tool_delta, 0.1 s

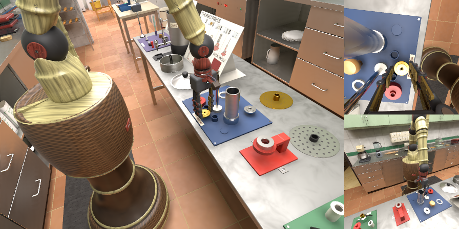R 61 546 644, 0 100 0, -88 0 -48, 46. Base. Camera 584, -9 65 76, 99 14 0

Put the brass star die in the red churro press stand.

R500500497500500500488
